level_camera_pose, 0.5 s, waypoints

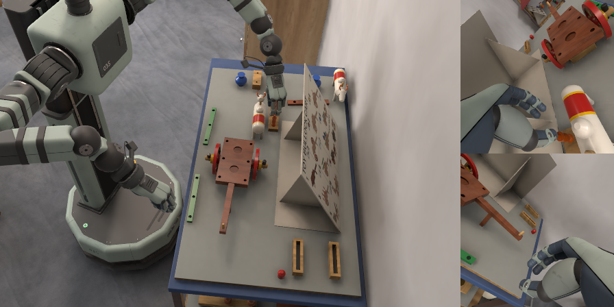R -157 986 615, 8 100 -3, 94 -8 -32, 18, tips 13 24 105, 19 55 106, 5 54 106, -9 33 55. L 152 1051 1029, -1 100 1, -27 -1 96, 27, tips 13 -19 105, 20 -59 106, 5 -59 105, -8 -34 56. Base. Camera 1171, 1 78 62, 100 -2 0
R461747404508600497594492468018t500500500i500500500m500500500r500500500 L538763507499600501473499596027t500500500i500500500m500500500r500500500 B500500500

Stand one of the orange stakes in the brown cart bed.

Rm499499500 L541771510499600501471499596027
